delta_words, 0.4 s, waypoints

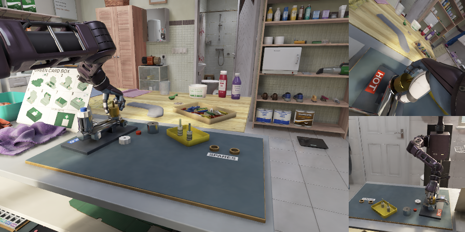R -256 243 876, 1 100 0, 64 0 77, 51, tips 12 7 105, 20 71 105, 6 71 105, -8 34 53, -19 34 47. Base. Camera 1155, 0 30 95, 100 1 0

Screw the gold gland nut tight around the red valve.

R up 1 near 1 ccw 47 open 1t500501500i500501500m500501500r500500502l500500501 B500499500
